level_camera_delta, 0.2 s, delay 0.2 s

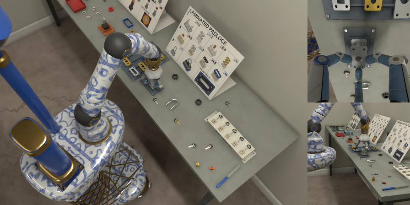R -6 1248 819, -1 100 0, 99 1 11, 32, tips 0 -25 132, 21 13 132, -19 11 131. Base. Camera 1285, 0 87 49, 100 0 0

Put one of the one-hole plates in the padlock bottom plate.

R499523500500500500494t500504499i496497499m501499500 B500500500
